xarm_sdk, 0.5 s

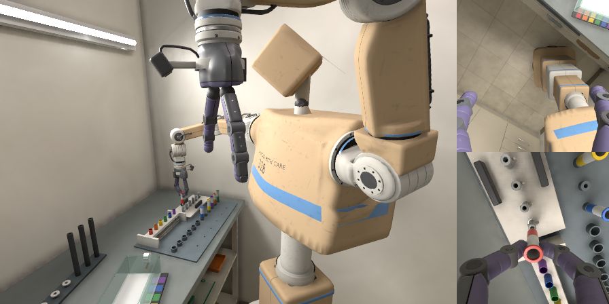R 280 -593 127, 0 1 -100, -47 88 1, 9, tips 0 -13 145, 0 13 146. L 328 243 554, 0 0 -100, 0 -100 0, 126, tips 0 75 146, 0 -74 147. Base. Camera 430 564 646, -32 -91 -25, -94 33 -1
right.set_servo_cartesian([280.3, -593.3, 127.5, 179.5, 0.0, -151.7])
right.set_gripper_position(61)
right.move_thumb(0.0, -12.9, 145.4)
right.move_index(0.0, 12.8, 146.2)
left.set_servo_cartesian([327.7, 243.3, 554.0, -180.0, 0.1, 0.0])
left.set_gripper_position(850)
left.move_thumb(0.0, 74.5, 146.0)
left.move_index(0.0, -74.1, 146.5)
base.move(0.0, 0.0, 0.0)

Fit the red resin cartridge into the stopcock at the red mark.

right.set_servo_cartesian([280.0, -594.6, 120.6, 179.0, -0.2, -151.7])
right.set_gripper_position(0)
right.move_thumb(0.0, 2.4, 138.3)
right.move_index(0.0, -10.8, 134.6)
left.set_servo_cartesian([327.6, 243.4, 554.0, -179.9, 0.1, 0.0])
